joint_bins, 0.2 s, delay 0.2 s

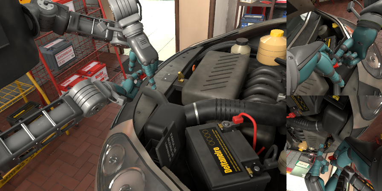R joints 66 25 -78 100 -81 31 -24, 487 181 989, 13 96 26, -12 28 -95, 0, tips 15 37 124, 17 56 125, 6 45 63, -10 43 56. L joints 50 41 -34 118 57 -104 27, 494 186 982, -17 10 -98, -91 38 19, 71, tips 15 12 123, 15 -104 124, 6 -44 74, -10 -40 66. Torso joints 268. Camera 830 -363 1367, -43 69 -58, 88 46 -10

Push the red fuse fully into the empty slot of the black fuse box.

128 128 128 128 128 128 128 1 128 128 128 128 128 128 128 128 128 128 128 128 116 129 146 120 150 137 132 133 128 125 128 128 131 128 128 128 128 128 128 128 128
